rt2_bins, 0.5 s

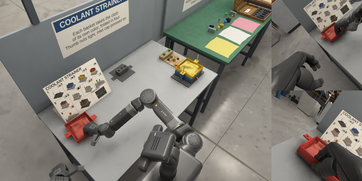R 581 46 38, 28 15 -95, 93 20 30, 0, tips 17 41 123, 21 55 126, 4 50 125, -12 46 121, -28 49 109. L 398 281 162, -1 -9 -100, -99 17 0, 28, tips 15 -25 124, 24 -68 125, 6 -69 125, -10 -40 66, -22 -39 59. Base. Camera -78 285 1188, 45 -48 -75, -72 -69 0

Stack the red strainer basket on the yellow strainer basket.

0 121 126 146 128 120 134 255 128 128 128 128 128 128 128 128 128 128 128 128 128 128 128 128 128 128 128 128 128 179 128 128 128 128 128 128 128 128 128 128 128 128 128 128 128 128 128 128
